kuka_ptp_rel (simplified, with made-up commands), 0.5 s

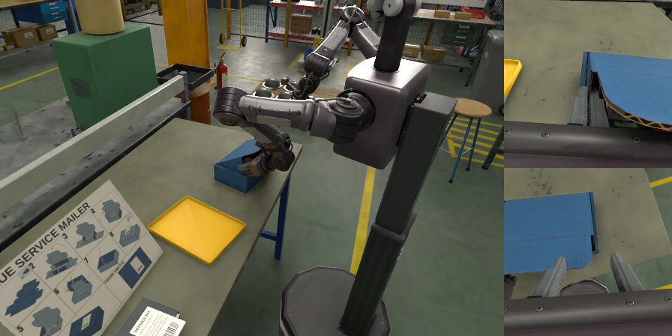R joints 119 26 -111 131 -71 -12 8, 425 -70 1108, 46 3 -89, 7 -100 0, 58. L joints 95 29 -141 124 -36 -80 -9, 465 152 977, 86 6 -50, 7 -100 1, 2. Torso joints 839. Base. Camera -204 1014 1742, 48 -66 -58, -80 -60 3

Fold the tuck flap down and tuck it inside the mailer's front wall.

R: PTP_REL {A1 4.14, A2 -27.03, A3 -4.01, A4 -5.32, A5 1.92, A6 -6.09, A7 22.02}
R: GRIP(65.4)
L: PTP_REL {A1 -0.35, A2 0.54, A3 0.85, A4 0.01, A5 -0.42, A6 0.03, A7 -0.62}
L: GRIP(3.5)
